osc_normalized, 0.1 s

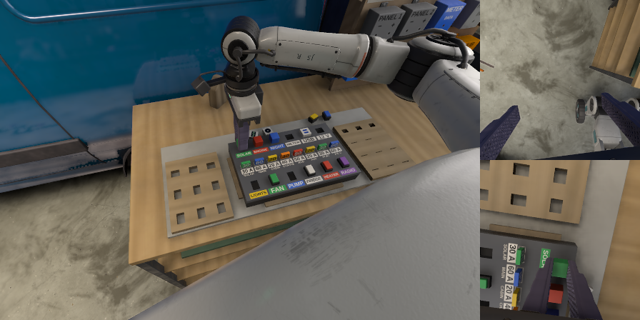R 472 -217 70, 0 0 -100, 98 -21 0, 21. L 349 400 276, 0 0 -100, 20 -98 0, 128. Base. Head -28 53. Camera 134 -34 504, 53 -28 -80, -47 -88 0

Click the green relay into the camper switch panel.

[0.000, 0.000, -0.020, 0.000, 0.000, 0.000, 1.00, 0.000, 0.000, 0.000, 0.000, 0.000, 0.000, -1.00, 0.000, 0.000, 0.000, 0.000, 0.000]
